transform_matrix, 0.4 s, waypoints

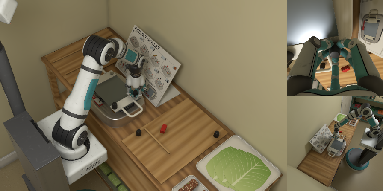R 554 181 119, 0 0 -100, 40 -92 0, 23, tips 0 -20 146, 19 -5 147, 11 15 146, -11 16 146, -19 -7 147. Base. Camera -269 -794 1556, 44 49 -75, 77 -64 4
matrix: 0.918 0.397 0.005 0.554 0.397 -0.918 0.000 0.181 0.004 0.002 -1.000 0.119; gripper: 0.023; thumb: 0.000 -0.020 0.146; index: 0.019 -0.005 0.147; middle: 0.011 0.015 0.146; ring: -0.011 0.016 0.146; little: -0.019 -0.007 0.147
base: 0.000 0.000 0.000

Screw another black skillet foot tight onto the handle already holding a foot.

matrix: 0.909 -0.416 0.003 0.552 -0.416 -0.909 -0.004 0.181 0.004 0.002 -1.000 0.118; gripper: 0.008; thumb: 0.000 -0.003 0.137; index: -0.007 0.002 0.131; middle: -0.005 -0.004 0.131; ring: 0.004 -0.005 0.130; little: 0.007 0.000 0.131
